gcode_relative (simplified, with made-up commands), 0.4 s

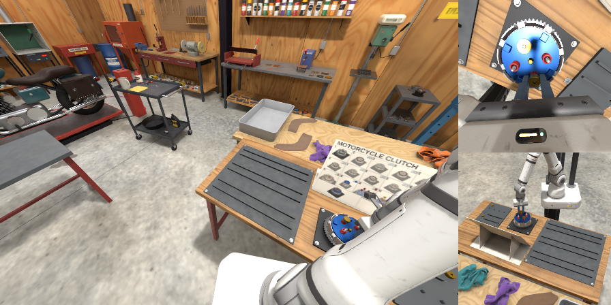R 303 -298 952, 0 0 -100, 23 -97 0, 22. Base. Camera 6 164 1584, 73 12 -68, 17 -99 0

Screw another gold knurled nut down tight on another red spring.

G91 G1 X0.1 Y0.0 Z0.0 A-0.2 B-0.2 C-42.8 S37.4
